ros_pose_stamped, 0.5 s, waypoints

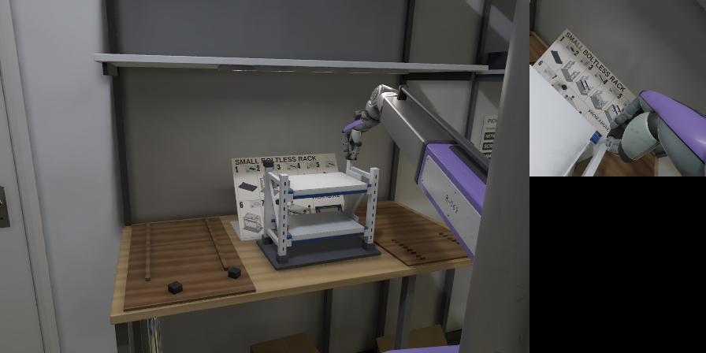R 900 -30 303, 5 3 -100, 94 33 6, 17, tips 15 31 122, 22 57 122, 4 68 125, -14 58 121, -27 58 108. Base. Camera -302 411 544, 96 -12 -25, -12 -99 1
pose: {position: {x: 0.8997, y: -0.0300, z: 0.3028}, orientation: {x: 0.577, y: 0.816, z: 0.028, w: 0.013}}
gripper: {position: 0.0171}
thumb: {thumb_x: 0.0148, thumb_y: 0.0308, thumb_z: 0.1224}
index: {index_x: 0.0216, index_y: 0.0574, index_z: 0.1217}
middle: {middle_x: 0.0037, middle_y: 0.0684, middle_z: 0.1253}
ring: {ring_x: -0.0140, ring_y: 0.0583, ring_z: 0.1206}
little: {little_x: -0.0271, little_y: 0.0577, little_z: 0.1075}
base: {forward: 0.0000, left: 0.0000, turn_left: 0.000}

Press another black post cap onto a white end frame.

pose: {position: {x: 0.8992, y: -0.0303, z: 0.2970}, orientation: {x: 0.576, y: 0.817, z: 0.030, w: 0.013}}
gripper: {position: 0.0131}
thumb: {thumb_x: 0.0147, thumb_y: 0.0330, thumb_z: 0.1217}
index: {index_x: 0.0206, index_y: 0.0610, index_z: 0.1226}
middle: {middle_x: 0.0044, middle_y: 0.0598, middle_z: 0.1228}
ring: {ring_x: -0.0128, ring_y: 0.0546, ring_z: 0.1194}
base: {forward: -0.0004, left: 0.0004, turn_left: 0.000}
